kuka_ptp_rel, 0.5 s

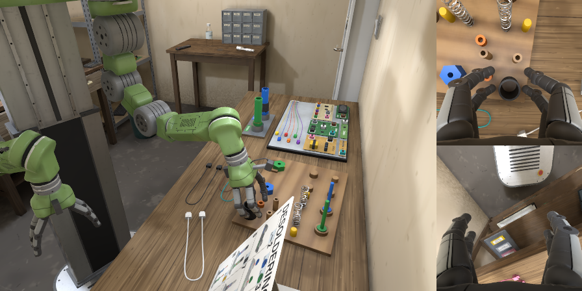R joints -15 -55 57 111 119 150 48, 272 -146 841, 0 0 -100, 9 100 0, 126, tips 18 -74 147, 18 74 147, -18 74 147, -18 -74 147. L joints 5 -14 63 60 137 110 -106, 567 268 853, 31 15 -94, 43 -90 0, 50, tips 18 33 146, 18 -33 147, -18 -33 146, -18 33 146. Torso joints 681. Base. Camera 959 -232 1427, -63 58 -51, 69 72 -3

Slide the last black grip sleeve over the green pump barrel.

L: GRIP(32.2)
L: SET_thumb({thumb_x 0.0, thumb_y -9.9, thumb_z 0.0})
L: SET_index({index_x 0.0, index_y 9.0, index_z 0.0})
L: SET_middle({middle_x 0.0, middle_y 7.8, middle_z 0.0})
L: SET_ring({ring_x 0.0, ring_y -6.6, ring_z 0.0})
